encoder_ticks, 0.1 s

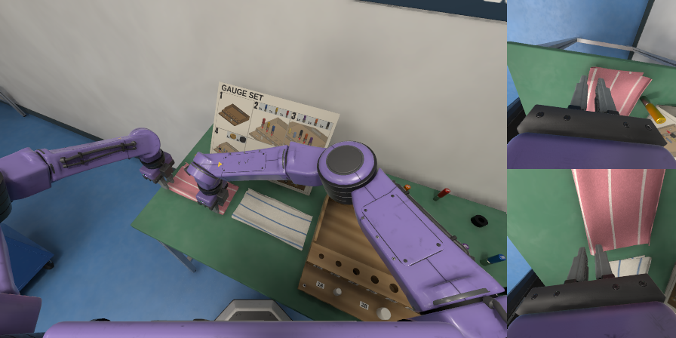R joints 87 -11 64 65 76 77 -11, 456 122 45, 0 0 -100, 90 -44 0, 18. L joints 92 48 59 82 -64 -72 -64, 548 308 44, 0 0 -100, 89 -45 0, 18. Torso joints 803. Base. Head 0 54. Camera 124 0 710, 59 0 -81, 0 -100 0
3033,1926,2775,2790,2915,2928,1928,18,3094,2591,2724,2986,1316,1226,1324,18,803,0,0,2048,2049,2662

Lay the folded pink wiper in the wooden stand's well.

3008,1917,2765,2763,2911,2915,1922,33,3072,2576,2722,2962,1309,1248,1311,27,803,0,0,2048,2050,2661
